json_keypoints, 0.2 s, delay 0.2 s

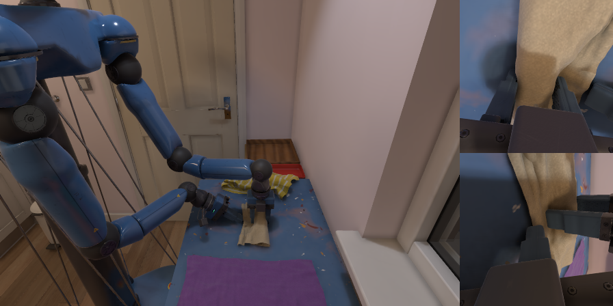R 459 69 837, 83 -3 -56, 56 -2 83, 0. L 538 68 835, -1 1 -100, -100 3 1, 45. Base. Camera 494 -612 1504, -7 87 -48, 100 6 -5
{"right": {"points": [359.2, 72.6, 903.4, 453.3, 69.5, 828.4, 464.5, 69.1, 845.0]}, "left": {"points": [539.0, 67.9, 955.5, 505.4, 69.3, 835.7, 570.9, 67.7, 835.2]}, "base": [0.0, 0.0, 0.000]}

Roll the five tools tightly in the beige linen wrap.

{"right": {"points": [362.4, 72.5, 915.0, 456.0, 69.5, 839.2, 467.8, 69.1, 856.9]}, "left": {"points": [534.5, 67.9, 955.2, 503.6, 69.3, 835.4, 563.8, 67.7, 835.0]}, "base": [0.1, 0.0, 0.000]}
